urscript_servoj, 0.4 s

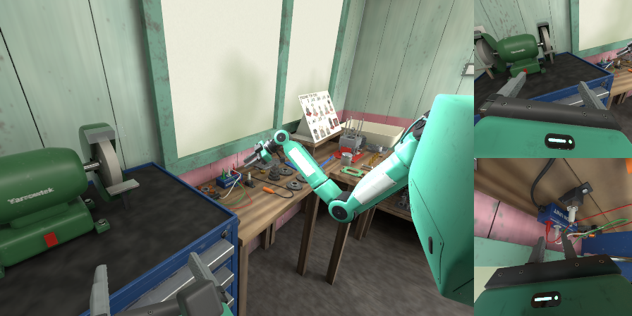R joints 24 10 18 100 30 -84 -50, 695 -377 102, 72 25 -65, -52 81 -27, 33. L joints 12 7 38 134 69 -84 129, 512 347 283, 86 -51 -7, -50 -79 -34, 110. Torso joints 602. Base. Camera 320 482 539, 41 -82 -40, -89 -45 1
servoj([0.4276, 0.1797, 0.3087, 1.7498, 0.5307, -1.4714, -0.8786]) # right
rq_move(178) # right
servoj([0.2073, 0.1237, 0.6609, 2.3312, 1.2114, -1.4621, 2.2464]) # left
rq_move(0) # left
set_torso([0.602])
set_base([0.000, 0.000, 0.0000])

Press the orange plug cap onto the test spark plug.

servoj([0.3942, 0.2851, 0.2243, 1.8299, 0.5769, -1.5392, -1.0441]) # right
rq_move(172) # right
set_base([0.000, 0.000, 0.0002])
